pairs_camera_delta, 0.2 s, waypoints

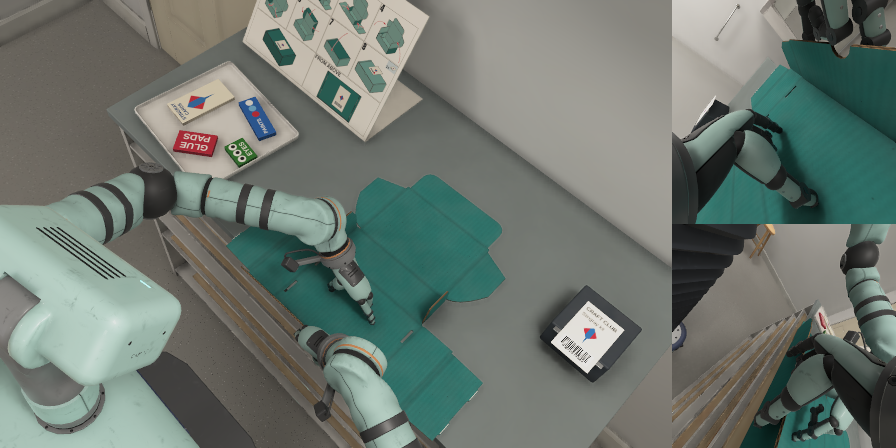R -29 221 1112, 11 38 92, -70 -63 34, 58, tips 9 -7 104, 13 89 104, 5 37 62. L 31 151 1204, -3 53 84, -75 -57 33, 61, tips 13 12 102, 13 -87 104, 5 -37 63. Base. Camera 1110, 4 -53 -85

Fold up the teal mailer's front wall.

R: position x=+32 y=+36 z=-13 rotation rx=-0.2 ry=-0.2 rz=+0.0 grip=+3 thumb thumb_x=+3 thumb_y=-3 thumb_z=+0 index index_x=+0 index_y=+0 index_z=+0 middle middle_x=+0 middle_y=+0 middle_z=+0 | L: position x=-3 y=+4 z=+7 rotation rx=-0.1 ry=-0.2 rz=-0.1 grip=-15 thumb thumb_x=+4 thumb_y=-5 thumb_z=+1 index index_x=+2 index_y=+13 index_z=+3 middle middle_x=+0 middle_y=+0 middle_z=+0 | base forward=+0 left=+0 turn_left=+0.0
